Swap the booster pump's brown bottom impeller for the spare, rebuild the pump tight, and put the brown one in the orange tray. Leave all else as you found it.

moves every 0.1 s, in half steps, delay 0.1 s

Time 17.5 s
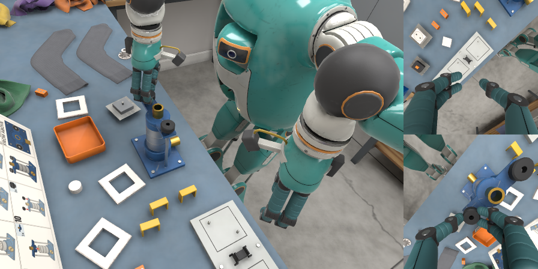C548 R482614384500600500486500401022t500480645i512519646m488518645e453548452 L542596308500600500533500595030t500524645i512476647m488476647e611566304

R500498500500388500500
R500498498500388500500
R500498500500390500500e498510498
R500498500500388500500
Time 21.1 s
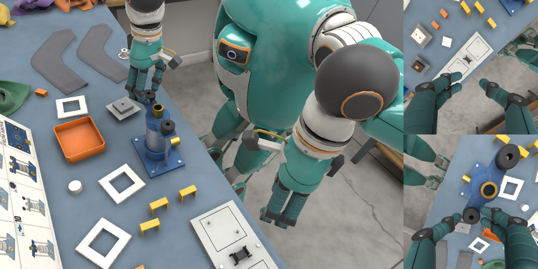C548 R482614384500600500443500418034t500474645i512525646m488525647e453547453 L542596308500600500533500595030t500524645i512476647m488476647e611566304

R500502500500610500500
R500500500502612500500e508478497
R500500498500610500500
R500500498500610502500
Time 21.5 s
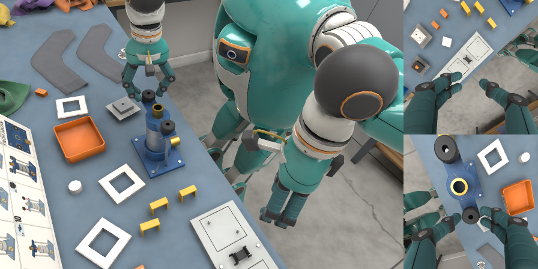C548 R482614384500600500401500487034t500474645i512525646m488525647e454543452 L542596308500600500533500595030t500524645i512476647m488476647e611566304

R500500500500610500500t500503500i500496500m500495499e510476497
R500498498500612500500t500504500
R500500500500604500500t500504500i500496500m500494500
R500502500500564500500t500499500i500496500m500496500
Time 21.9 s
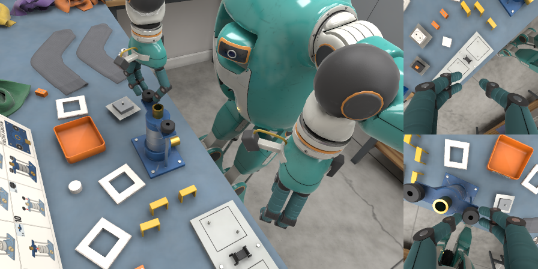C548 R482613383500600500423500564029t500476645i512522646m488522646e456538452 L542596308500600500533500595030t500524645i512476647m488476647e611566304

R498500500500522500500t500503499i500498500m500499500
Rt500516494i500489496m500490496
R500500500t500528488i500481492m500481492
R500500500500492500500t500530485i500479491m500478491
